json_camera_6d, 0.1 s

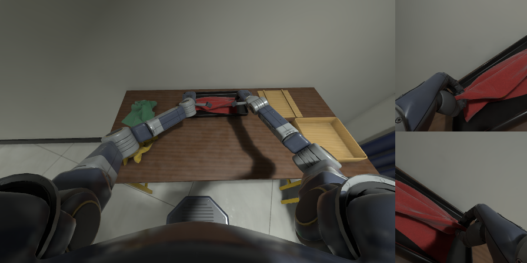R 251 -189 837, -7 20 98, -4 -98 20, 1, tips 16 42 123, 21 58 126, 4 58 125, -13 52 122, -27 55 109. L -28 -177 829, 4 20 98, 4 98 -20, 3, tips 16 -41 123, 21 -58 125, 4 -59 124, -12 -55 121, -28 -57 109. Base. Head 0 57. Camera 673, 0 -54 -84
{"right": {"position": [0.251, -0.189, 0.837], "rotation": [-0.997, 0.023, -0.075, -0.037, -0.980, 0.197], "gripper": 0.001, "thumb": [0.016, 0.042, 0.123], "index": [0.021, 0.058, 0.126], "middle": [0.004, 0.058, 0.125], "ring": [-0.013, 0.052, 0.122], "little": [-0.027, 0.055, 0.109]}, "left": {"position": [-0.028, -0.177, 0.829], "rotation": [0.998, -0.049, -0.030, 0.042, 0.979, -0.199], "gripper": 0.003, "thumb": [0.016, -0.041, 0.123], "index": [0.021, -0.058, 0.125], "middle": [0.004, -0.059, 0.124], "ring": [-0.012, -0.055, 0.121], "little": [-0.028, -0.057, 0.109]}, "base": [0.000, 0.000, 0.000], "head": [0.002, 0.999]}

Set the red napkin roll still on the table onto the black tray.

{"right": {"position": [0.252, -0.197, 0.849], "rotation": [-0.997, 0.022, -0.074, -0.037, -0.976, 0.213], "gripper": 0.000, "thumb": [0.017, 0.050, 0.120], "index": [0.020, 0.051, 0.123], "middle": [0.004, 0.055, 0.124], "ring": [-0.013, 0.052, 0.122], "little": [-0.027, 0.055, 0.109]}, "left": {"position": [-0.027, -0.182, 0.840], "rotation": [0.999, -0.048, -0.026, 0.041, 0.976, -0.213], "gripper": 0.000, "thumb": [0.017, -0.047, 0.121], "index": [0.020, -0.052, 0.123], "middle": [0.004, -0.057, 0.124], "ring": [-0.012, -0.055, 0.121], "little": [-0.027, -0.058, 0.109]}, "base": [0.000, 0.000, 0.000], "head": [0.002, 0.998]}
